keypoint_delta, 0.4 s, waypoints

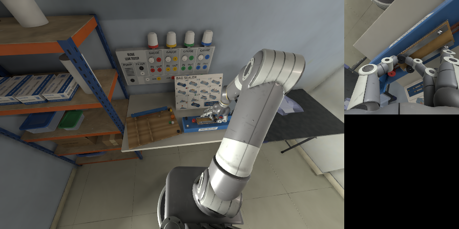R 337 740 527, -1 100 1, -83 -1 56, 17, tips 0 -22 175, 30 105 172, 0 18 177, -30 105 172. Base. Camera 1683, 0 79 61, 100 0 0

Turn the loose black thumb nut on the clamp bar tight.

R500500501485500503515500494t500525489i500500500m500462479r500498501
